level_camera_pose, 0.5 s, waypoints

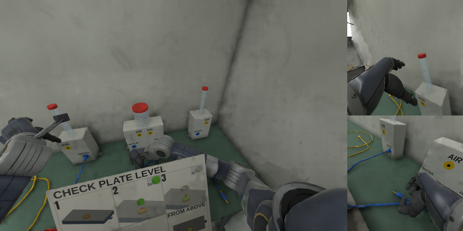R -190 558 319, -34 89 -30, -65 0 76, 16, tips 17 25 106, 17 69 107, 7 43 74, -10 40 66, -21 39 60. L -471 315 319, -34 73 60, 78 57 -25, 96, tips 15 12 123, 21 -106 124, 4 -106 125, -13 -107 122, -28 -104 102. Base. Camera 594, 0 61 80, 100 0 0
R452639330466589470435500576016t500500500i500500500m500500500r500500500l500500500 L382579330466573560578557475096t500500500i500500500m500500500r500500500l500500500 B500500500

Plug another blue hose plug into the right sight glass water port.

R448649328463590477447500585007t500505499i501495499r500501499l500500499 L382579330466572560578558476096
